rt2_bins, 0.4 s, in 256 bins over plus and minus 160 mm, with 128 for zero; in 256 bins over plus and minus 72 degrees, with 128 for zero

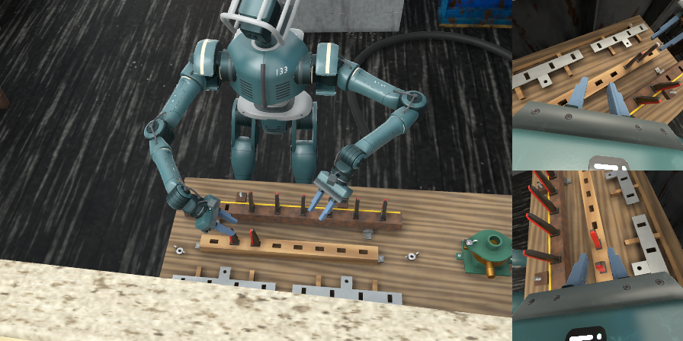R 597 -59 148, 0 71 -70, 100 0 0, 36. L 556 214 207, 54 -46 -70, -65 -76 0, 36. Base. Camera 1483 244 1589, -61 -14 -78, -13 99 -7

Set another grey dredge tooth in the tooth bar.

0 126 125 102 128 129 128 172 128 128 128 128 128 128 172 128 128 128
